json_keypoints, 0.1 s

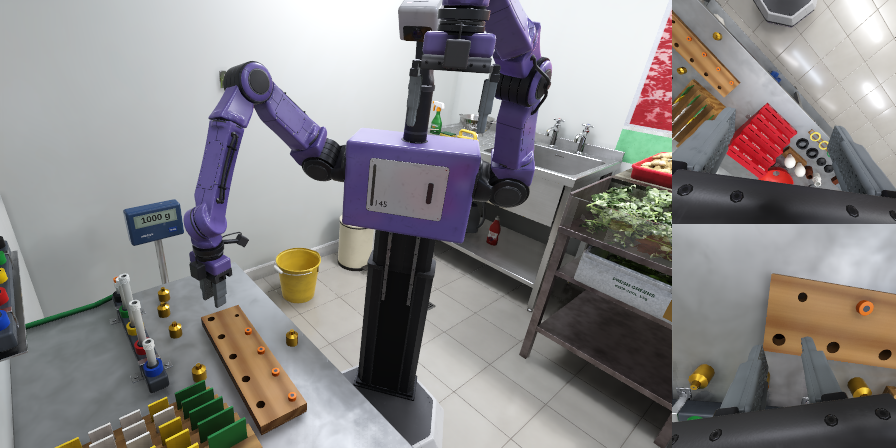R 415 -409 93, 0 0 -100, 35 94 0, 36. L 460 73 581, 0 0 -100, 0 100 0, 94. Base. Camera 1106 77 704, -87 -23 -44, -28 96 4
{"right": {"points": [414.7, -408.2, 212.7, 404.8, -434.8, 92.8, 424.4, -382.5, 92.6]}, "left": {"points": [459.5, 73.2, 701.2, 459.5, 130.3, 581.3, 459.5, 16.3, 581.2]}, "base": [0.0, 0.0, 0.000]}

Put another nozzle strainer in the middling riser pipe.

{"right": {"points": [428.2, -347.6, 198.5, 418.5, -373.4, 78.4, 438.0, -321.0, 78.6]}, "left": {"points": [459.4, 73.4, 701.2, 459.5, 130.4, 581.2, 459.5, 16.4, 581.2]}}
